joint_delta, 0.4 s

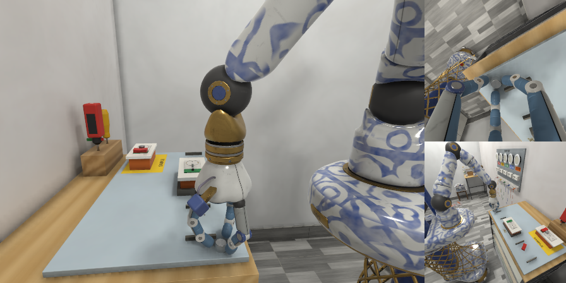R joints -50 37 -45 122 43 38 36, 435 81 34, 0 0 -100, 49 -87 0, 27, tips 0 -21 147, 19 11 146, -19 11 147. Torso joints 511. Base. Camera 495 409 302, -12 -96 -27, -99 12 1

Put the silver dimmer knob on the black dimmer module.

R509508511500511491492487t500507500i494497500m506496500 B500500500
